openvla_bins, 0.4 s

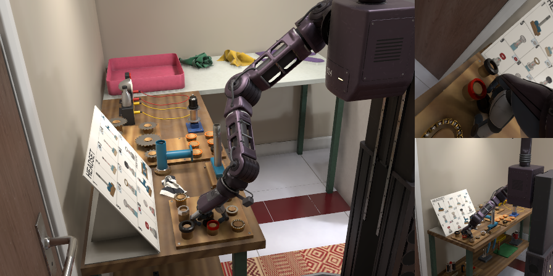R 7 244 1153, 2 83 56, -99 11 -13, 30, tips 12 10 91, 13 69 91, 5 37 62, -8 34 55, -18 33 50. Base. Camera 1557, -4 -89 -46

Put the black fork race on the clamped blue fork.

127 126 127 128 128 128 72 130 134 127 130 121 128 128 128 128 128 128 128 128 128 128 128 128 128
